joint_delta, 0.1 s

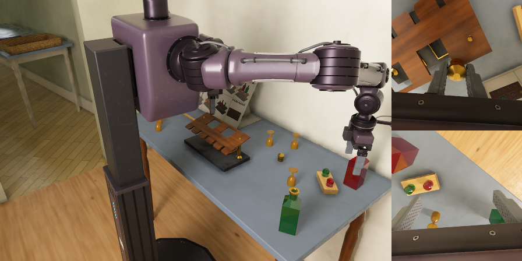R joints 102 55 -120 79 -71 11 -24, 523 -400 200, 0 0 -100, -68 -74 0, 110. L joints 92 56 -111 118 -72 -7 122, 385 225 168, -1 -1 -100, 47 88 -1, 27. Torso joints 820. Base. Camera -307 -869 780, 42 76 -49, 87 -49 -3

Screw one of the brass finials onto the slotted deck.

R500499500498500501499500 L488551493506506485529473 B500500500
